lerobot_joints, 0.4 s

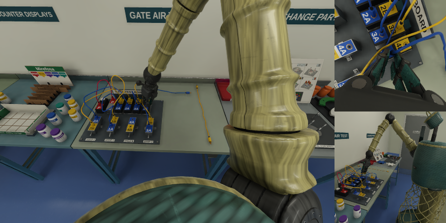R joints 140 17 6 117 -52 -12 25, 723 -247 104, 29 9 -95, 30 -95 0, 15. Torso joints 681. Base. Head -30 46. Camera 120 -41 670, 60 -35 -72, -50 -87 0
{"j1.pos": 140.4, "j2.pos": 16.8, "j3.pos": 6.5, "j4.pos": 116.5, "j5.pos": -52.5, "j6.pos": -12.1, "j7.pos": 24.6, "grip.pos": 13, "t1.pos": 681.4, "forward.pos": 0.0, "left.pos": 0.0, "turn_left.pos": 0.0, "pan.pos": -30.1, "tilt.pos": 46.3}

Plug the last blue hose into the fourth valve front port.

{"j1.pos": 139.6, "j2.pos": 16.0, "j3.pos": 6.2, "j4.pos": 116.3, "j5.pos": -52.5, "j6.pos": -11.2, "j7.pos": 24.9, "grip.pos": 0, "t1.pos": 681.4, "forward.pos": 0.0, "left.pos": 0.0, "turn_left.pos": 0.0, "pan.pos": -29.9, "tilt.pos": 46.2}
